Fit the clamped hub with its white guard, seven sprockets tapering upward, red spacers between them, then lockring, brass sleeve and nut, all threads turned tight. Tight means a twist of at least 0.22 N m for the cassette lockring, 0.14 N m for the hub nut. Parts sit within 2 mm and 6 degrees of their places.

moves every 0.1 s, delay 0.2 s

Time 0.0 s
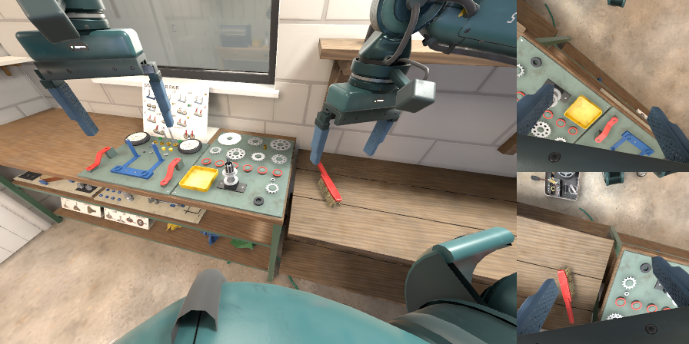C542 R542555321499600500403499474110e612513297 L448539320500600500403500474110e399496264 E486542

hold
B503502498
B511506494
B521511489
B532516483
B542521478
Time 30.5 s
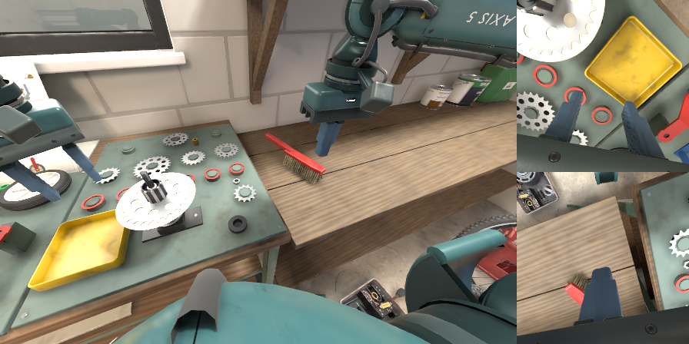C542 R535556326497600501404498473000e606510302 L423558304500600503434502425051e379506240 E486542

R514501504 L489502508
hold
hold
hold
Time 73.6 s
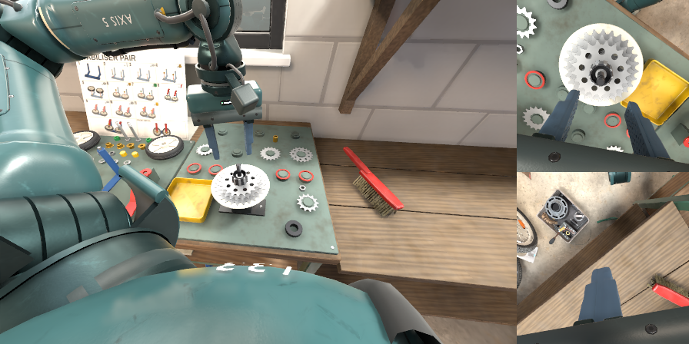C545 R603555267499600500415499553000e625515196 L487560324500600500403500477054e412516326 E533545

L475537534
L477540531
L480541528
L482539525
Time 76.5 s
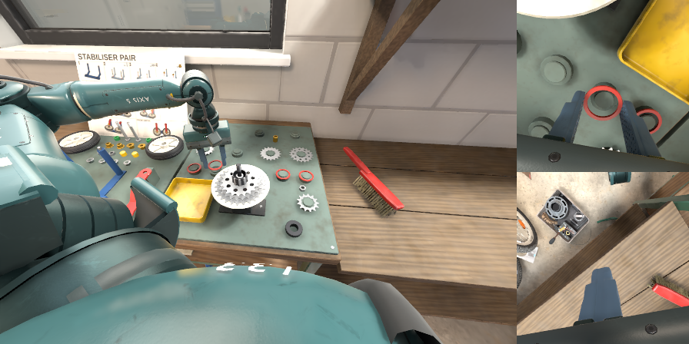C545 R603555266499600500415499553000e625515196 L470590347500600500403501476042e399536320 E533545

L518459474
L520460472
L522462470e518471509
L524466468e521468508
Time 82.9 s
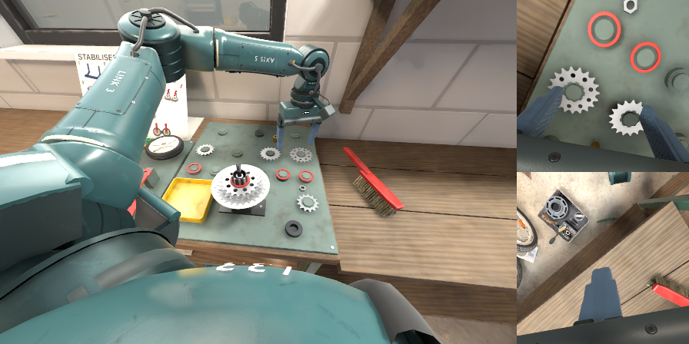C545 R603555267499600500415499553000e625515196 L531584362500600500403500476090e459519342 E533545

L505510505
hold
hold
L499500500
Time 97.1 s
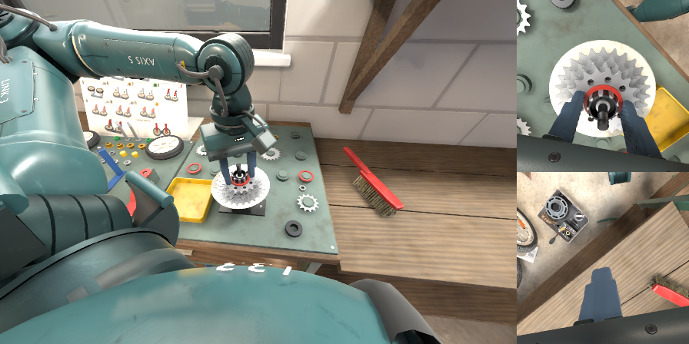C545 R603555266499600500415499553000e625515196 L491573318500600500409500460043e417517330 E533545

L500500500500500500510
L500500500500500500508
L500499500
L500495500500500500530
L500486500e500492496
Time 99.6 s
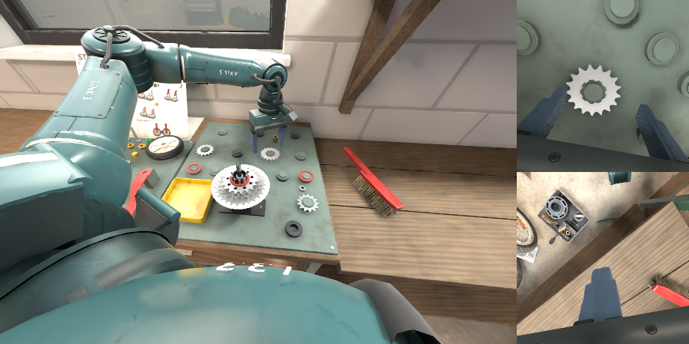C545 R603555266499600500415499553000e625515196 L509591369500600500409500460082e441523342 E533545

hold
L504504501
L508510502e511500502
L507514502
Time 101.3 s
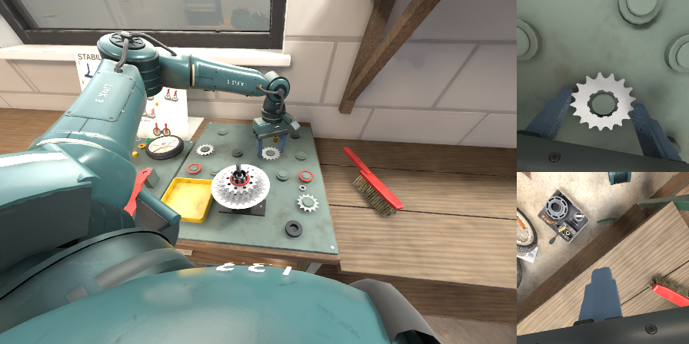C545 R603555266499600500415499553000e625515196 L512597370500600500409500460071e444525343 E533545

L494466484
L492460477
L489459471
L487461467e480483488
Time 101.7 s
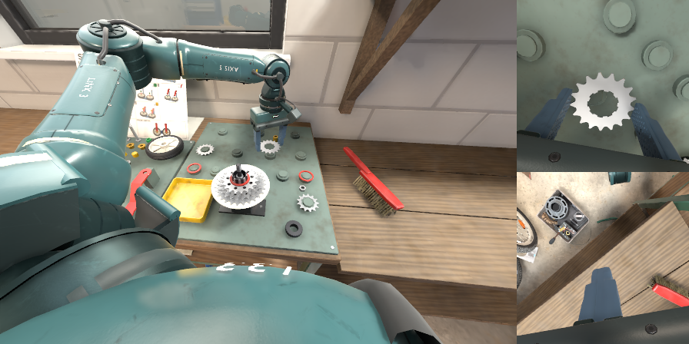C545 R603555266499600500415499553000e625515196 L510585365500600500409500460071e440521341 E533545

L485465463e479484487
L484467461
L484470459
L483474457
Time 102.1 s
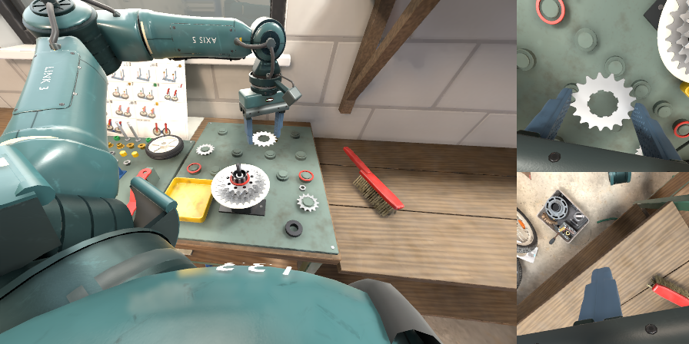C545 R603555266499600500415499553000e625515196 L504569351500600501409501460071e432514336 E533545

L482478455
L482482454e482494488
L483489456e485495489
L485497461e487498492
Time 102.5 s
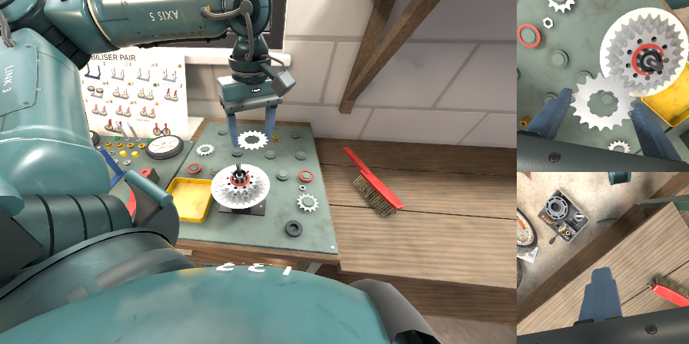C545 R603555267499600500415499553000e625515196 L497559332500600501409500460071e423512331 E533545

L490506474
L495510485
L498508493
L499503498
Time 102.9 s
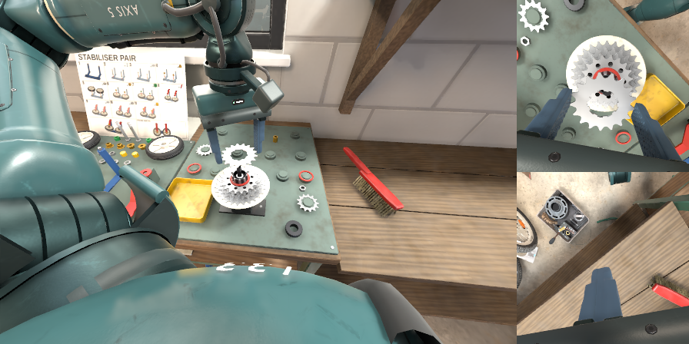C545 R603555267499600500415499553000e625515196 L492559319500600501409500460071e418511328 E533545

hold
hold
L501506500
L501513500
L500518501
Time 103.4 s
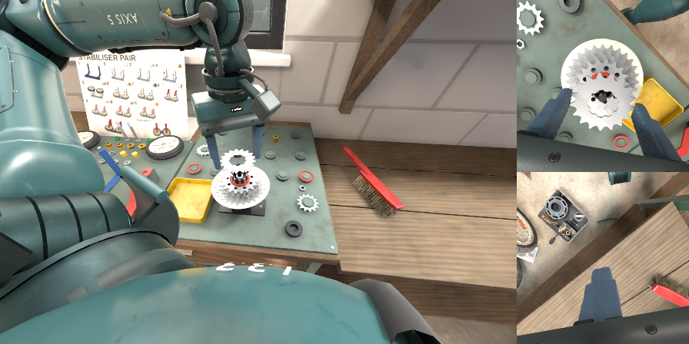C545 R603555266499600500415499553000e625515196 L491560318500600500409500460071e417512328 E533545

L500518501
L500515500
L500510500
L500505500
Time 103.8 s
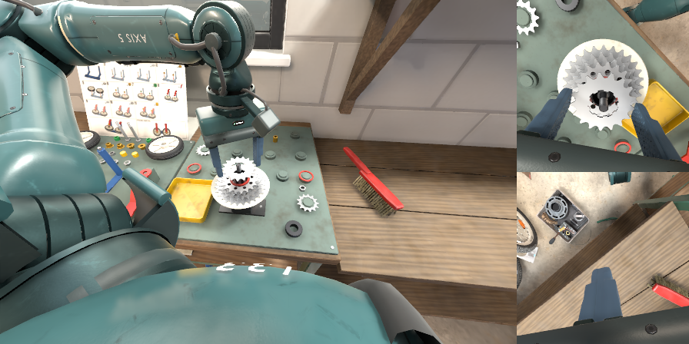C545 R603555266499600500415499553000e625515196 L492567318500600500409500460071e417514329 E533545

L500502500
hold
hold
hold
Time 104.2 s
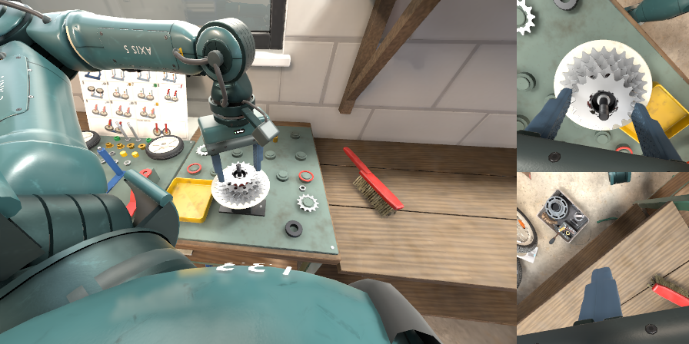C545 R603555266499600500415499553000e625515196 L492570318500600500409500460071e417516329 E533545

L500500500
L499501500
L499502500
L500503500
L500504500
L500506499
L500506499
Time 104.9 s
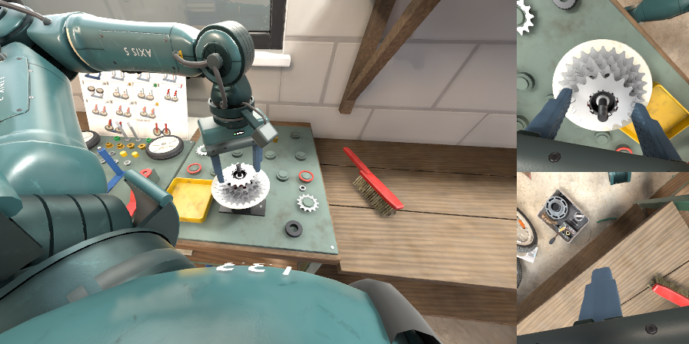C545 R603555266499600500415499553000e625515196 L491570318500600500409500460071e417516329 E533545

L500505500
L500504500
hold
hold
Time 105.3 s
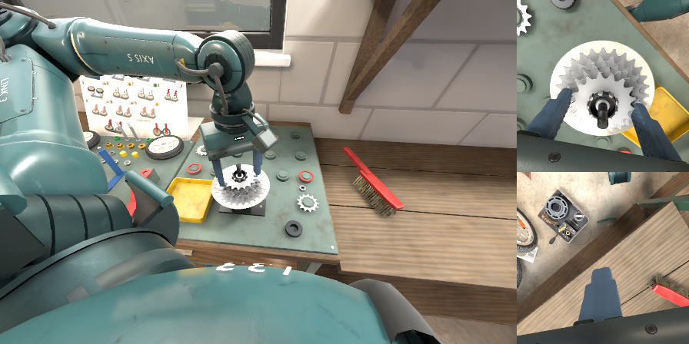C545 R603555266499600500415499553000e625515196 L491573318500600500409500460071e417517330 E533545

L500500500500500500510
L500500500500500500508
L500498500
L500495500
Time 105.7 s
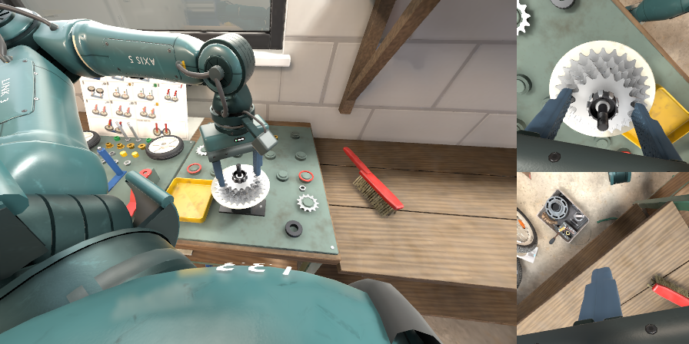C545 R603555266499600500415499553000e625515196 L491573318500600500409500460075e417517330 E533545

L500487500e499492496
L500478500500500500475
L500472501
L497472502
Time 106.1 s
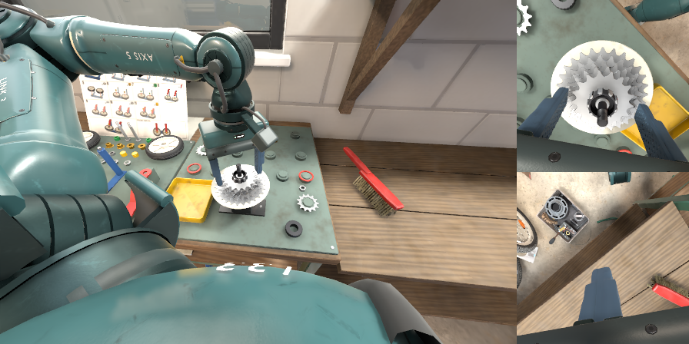C545 R603555266499600500415499553000e625515196 L491571318500600500409500460079e417516329 E533545

L491480508
L483491514
L474503522
L467512528
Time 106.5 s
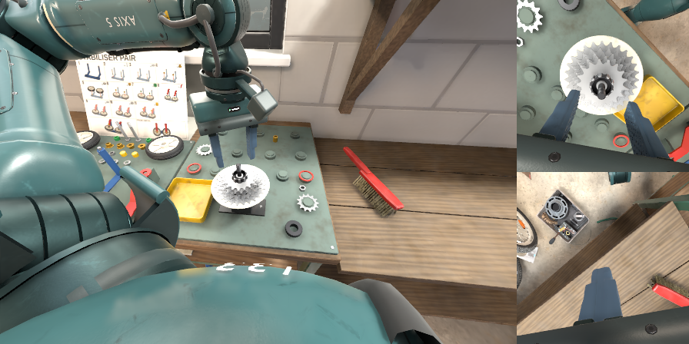C545 R603555267499600500415499553000e625515196 L490560319500600500409500460054e415513327 E533545

L464520530
L464525530
L466528529
L466530529
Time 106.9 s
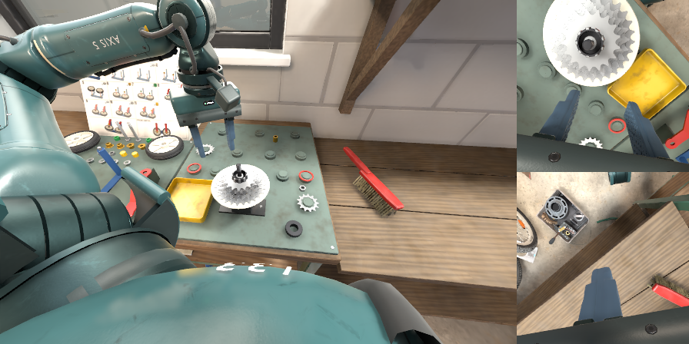C545 R603555266499600500415499553000e625515196 L477564330500600500409500460054e404526323 E533545

L467532528
L469534526
L472534524
L475532521
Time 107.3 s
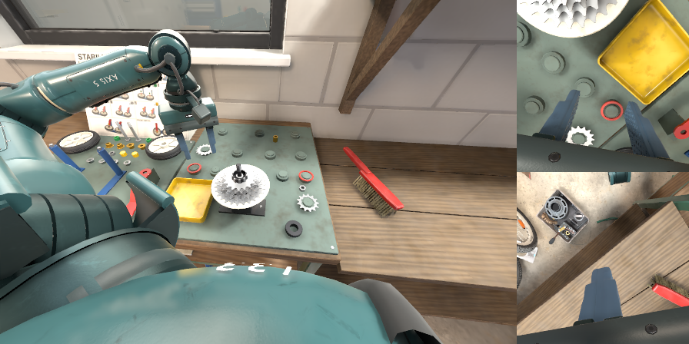C545 R603555266499600500415499553000e625515196 L463576342500600500409500460054e395539315 E533545

L483526515
L490519509
L496510504
hold
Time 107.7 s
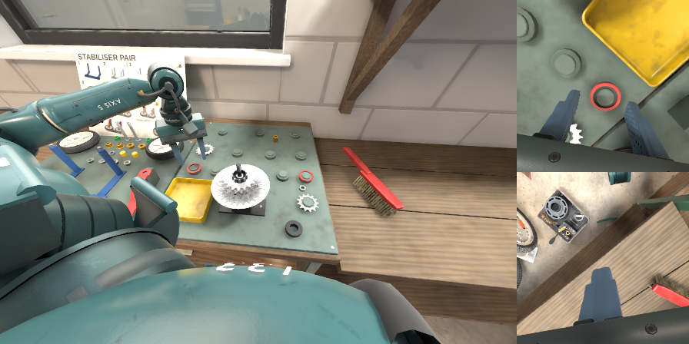C545 R603555266499600500415499553000e625515196 L452590351500600500409500460054e391546308 E533545

L500500500
hold
L500501500
L499505500
L498510500
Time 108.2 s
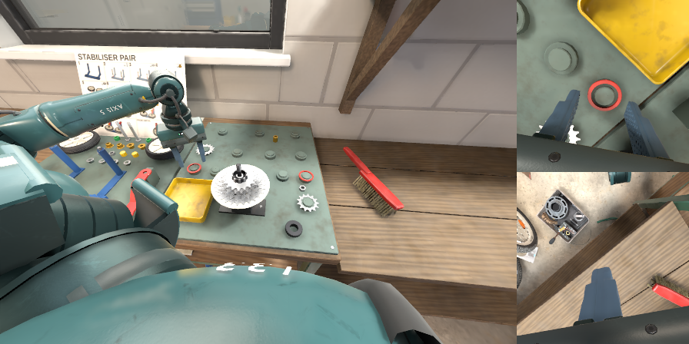C545 R603555266499600500415499553000e625515196 L451592351500600500408500460054e390546308 E533545

L498512500e499505497
L499512500e499505498
L500508500
L500505500
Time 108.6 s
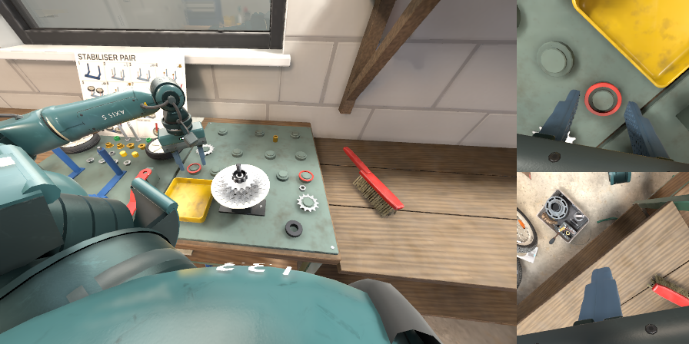C545 R603555266499600500415499553000e625515196 L451595351500600500409500460054e390547307 E533545

hold
hold
L500499500500500500478
hold
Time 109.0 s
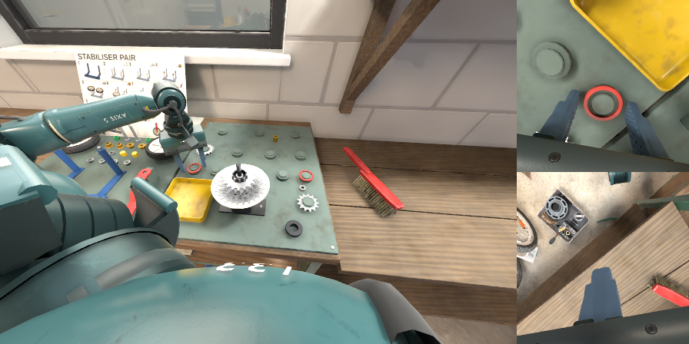C545 R603555266499600500415499553000e625515196 L451597351500600500409500460054e390547307 E533545

L500500500
hold
L500500500
L500497500
